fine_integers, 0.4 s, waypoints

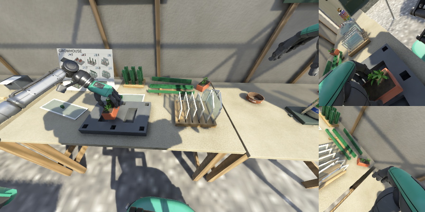R 536 -376 344, 0 -1 -100, 94 35 0, 96, tips 15 -12 123, 21 106 124, 4 106 125, -13 107 122, -28 104 102. L 507 315 110, 0 -1 -100, -8 100 -1, 49, tips 16 -15 124, 21 -78 125, 4 -78 125, -13 -78 121, -27 -75 109. Base. Head 7 37. Camera 144 10 493, 71 9 -70, 12 -99 -2
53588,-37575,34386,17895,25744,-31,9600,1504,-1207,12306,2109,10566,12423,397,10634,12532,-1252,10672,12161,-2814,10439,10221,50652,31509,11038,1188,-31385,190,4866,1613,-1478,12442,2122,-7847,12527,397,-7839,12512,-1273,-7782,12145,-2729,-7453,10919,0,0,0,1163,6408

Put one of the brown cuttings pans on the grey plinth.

53574,-37586,34390,17860,25756,-48,9600,1492,-1200,12307,2112,10562,12425,393,10631,12533,-1256,10666,12164,-2816,10434,10224,51319,36495,9736,787,-31392,42,3370,1692,-3679,12018,2101,-6499,12336,407,-7201,12399,-1253,-7414,12089,-2723,-7437,10918,-1,0,0,1163,6406
